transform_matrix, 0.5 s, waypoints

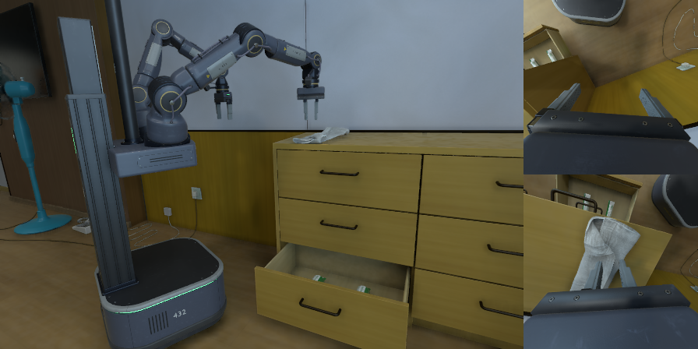R 641 -274 844, 0 0 -100, -72 69 0, 30. L 456 170 851, 0 0 -100, 0 100 0, 110. Camera -258 -1247 921, 53 81 -24, 83 -56 -5
right matrix: -0.689 -0.725 -0.004 0.641 -0.725 0.689 -0.002 -0.274 0.004 0.002 -1.000 0.844; gripper: 0.030
left matrix: -1.000 0.001 -0.002 0.456 0.001 1.000 0.001 0.170 0.002 0.001 -1.000 0.851; gripper: 0.110

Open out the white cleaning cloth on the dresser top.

right matrix: -0.104 -0.995 0.006 0.651 -0.995 0.104 0.002 -0.286 -0.002 -0.006 -1.000 0.823
left matrix: -1.000 0.001 -0.001 0.456 0.001 1.000 0.001 0.170 0.001 0.001 -1.000 0.851
